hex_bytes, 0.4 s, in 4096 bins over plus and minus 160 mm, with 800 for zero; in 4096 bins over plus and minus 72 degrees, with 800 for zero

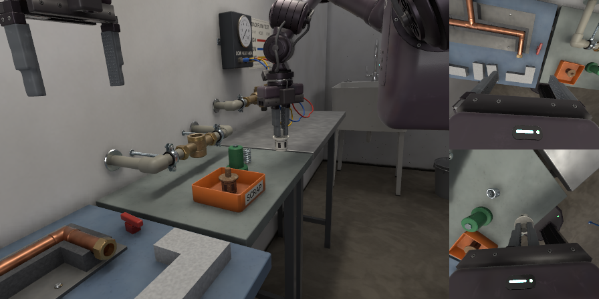R 138 180 744, 1 100 0, 94 -1 33, 12. L -186 8 379, 0 100 0, 43 0 90, 110. Base. Camera 278, -2 28 96, 100 7 0

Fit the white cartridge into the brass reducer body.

89A6436B3800800800FFF800800800800800800000800800800
